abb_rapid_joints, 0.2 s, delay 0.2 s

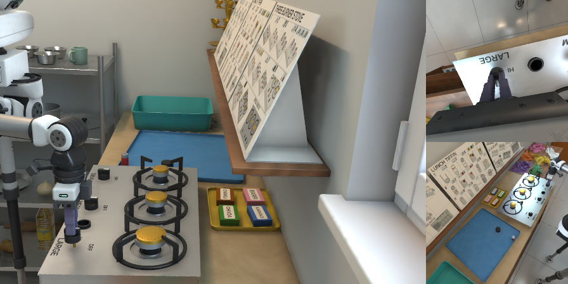R joints 104 103 -90 83 -77 92 -21, 512 -508 117, -1 -1 -100, -1 100 -1, 11. Torso joints 580. Base. Camera 767 -1458 667, 5 94 -33, 100 -4 5
MoveAbsJ [103.9,103.5,-90.4,83.2,-77.1,91.8,-21.1], vmax, fine, tool0;
g_MoveTo 10.6;
Set_torso [580.3];
Set_base [0.0,0.0,0.0];

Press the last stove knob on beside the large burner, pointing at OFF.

MoveAbsJ [103.3,103.0,-90.9,82.9,-77.6,91.3,-21.0], vmax, fine, tool0;
g_MoveTo 0.1;
